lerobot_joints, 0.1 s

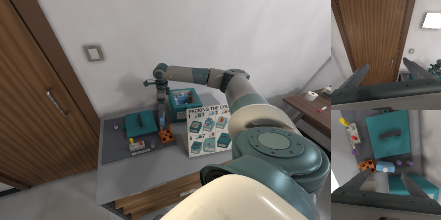R joints 67 59 -72 97 -102 89 -12, 596 -423 995, 0 0 -100, 74 -67 0, 114. L joints 40 76 36 120 -80 89 29, 437 473 1554, 89 -36 -27, -32 -93 20, 128. Torso joints 841. Base. Head -40 44. Camera 118 -51 1570, 55 -46 -70, -64 -77 0
{"right_j1.pos": 66.5, "right_j2.pos": 59.4, "right_j3.pos": -71.9, "right_j4.pos": 96.6, "right_j5.pos": -102.3, "right_j6.pos": 88.9, "right_j7.pos": -12.1, "right_grip.pos": 89, "left_j1.pos": 39.5, "left_j2.pos": 76.0, "left_j3.pos": 36.1, "left_j4.pos": 120.5, "left_j5.pos": -79.6, "left_j6.pos": 89.3, "left_j7.pos": 28.5, "left_grip.pos": 100, "t1.pos": 840.6, "forward.pos": 0.0, "left.pos": 0.0, "turn_left.pos": 0.0, "pan.pos": -39.7, "tilt.pos": 44.0}

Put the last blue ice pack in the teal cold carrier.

{"right_j1.pos": 65.6, "right_j2.pos": 59.2, "right_j3.pos": -72.1, "right_j4.pos": 96.4, "right_j5.pos": -102.7, "right_j6.pos": 87.8, "right_j7.pos": -12.0, "right_grip.pos": 89, "left_j1.pos": 39.5, "left_j2.pos": 75.9, "left_j3.pos": 36.2, "left_j4.pos": 120.5, "left_j5.pos": -79.6, "left_j6.pos": 89.3, "left_j7.pos": 28.5, "left_grip.pos": 100, "t1.pos": 840.6, "forward.pos": 0.0, "left.pos": 0.0, "turn_left.pos": 0.0, "pan.pos": -39.7, "tilt.pos": 44.0}
